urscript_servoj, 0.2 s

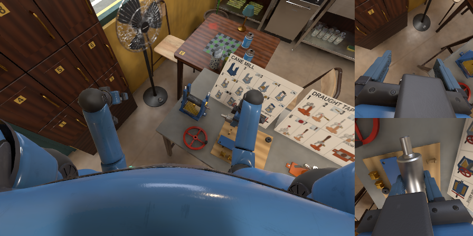R joints 10 5 102 0 -108 -74, 456 -286 946, -1 0 -100, 90 -44 -1, 43. L joints 15 -5 142 0 -102 0, 445 313 1125, 55 15 -82, 26 -97 0, 94. Torso joints 804. Base. Camera 92 4 1708, 43 3 -90, 7 -100 0
servoj([0.1828, 0.0920, 1.7815, -0.0042, -1.8836, -1.2989]) # right
rq_move(138) # right
servoj([0.2608, -0.0889, 2.4720, -0.0026, -1.7739, 0.0012]) # left
rq_move(0) # left
set_torso([0.804])
set_base([0.000, 0.000, 0.0000])

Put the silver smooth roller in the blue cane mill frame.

servoj([0.0693, 0.1539, 1.8263, 0.0014, -1.9547, -1.1661]) # right
rq_move(165) # right
servoj([0.2674, -0.0949, 2.4771, 0.0030, -1.7716, -0.0024]) # left
set_base([0.000, 0.000, -0.0003])
